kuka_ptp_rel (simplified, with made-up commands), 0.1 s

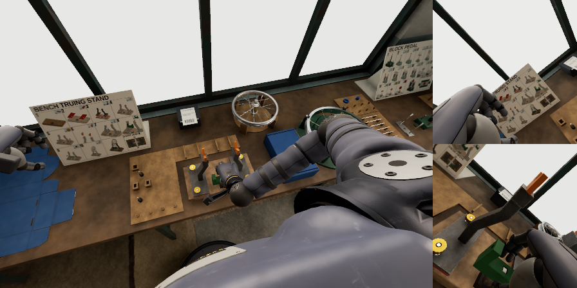R joints 41 44 -110 108 -17 -76 117, 382 -197 113, 17 -6 -98, 97 -15 17, 38, tips 15 20 124, 24 73 125, 6 73 125, -10 40 65, -22 39 59. L joints 22 40 -9 130 39 -87 20, 504 238 457, 21 -4 -98, -94 25 -21, 21, tips 15 -22 124, 15 -72 125, 7 -43 74, -10 -40 66, -21 -39 59. Torso joints 904. Base. Head -27 57. Camera 113 -32 852, 49 -25 -84, -45 -89 0

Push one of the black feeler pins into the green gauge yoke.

R: PTP_REL {A1 1.08, A2 0.42, A3 -0.64, A4 1.43, A5 0.61, A6 -0.76, A7 -0.15}
R: GRIP(37.5)
R: SET_ring({ring_x 0.1, ring_y -0.2, ring_z 1.1})
L: PTP_REL {A1 -0.09, A2 0.00, A3 0.00, A4 -0.02, A5 -0.04, A6 0.09, A7 -0.03}
L: GRIP(20.5)
